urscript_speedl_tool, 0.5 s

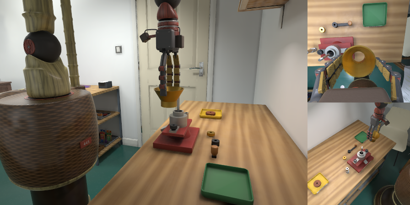R 46 103 617, 0 100 0, -36 0 -93, 97. Base. Camera 346, -1 23 97, 100 3 0

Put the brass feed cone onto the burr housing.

speedl(in_tool([-0.003, -0.214, -0.069, -0.01, 0.01, 0.00]), a=5)
rq_move(86)
set_base([0.000, 0.000, 0.000])
